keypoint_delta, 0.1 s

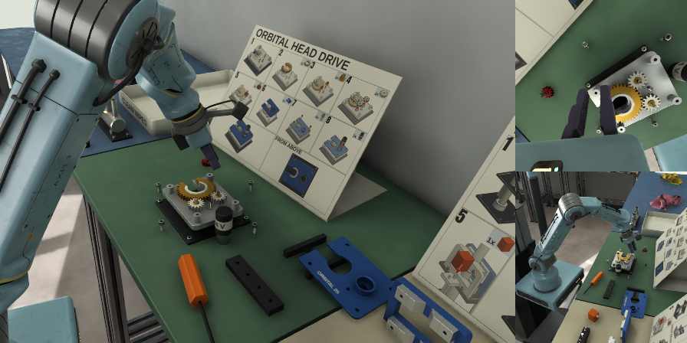R -60 455 777, 42 90 8, 19 0 -98, 18. Base. Camera 542, 3 52 85, 100 -5 0

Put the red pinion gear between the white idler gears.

R498501523491500515502500518 B500500500
